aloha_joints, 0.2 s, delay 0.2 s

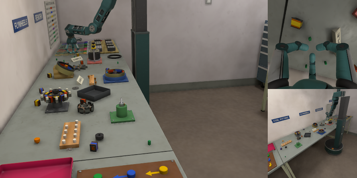R joints 35 28 67 -34 -74 -118, 447 -327 828, 0 1 -100, 6 100 1, 24, tips 0 -20 137, 18 10 137, -17 10 136. Torso joints 727. Base. Camera 301 2089 1321, -16 -93 -34, -98 18 -2
[0.608, 0.484, 1.163, -0.598, -1.300, -2.056, 0.16, 0.000, -0.020, 0.137, 0.018, 0.010, 0.137, -0.017, 0.010, 0.136, 0.727, 0.000, 0.000, 0.000]

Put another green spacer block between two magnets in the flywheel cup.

[0.638, 0.484, 1.145, -0.612, -1.281, -2.037, 0.16, 0.000, -0.020, 0.137, 0.017, 0.010, 0.137, -0.018, 0.010, 0.137, 0.727, 0.000, 0.000, 0.000]
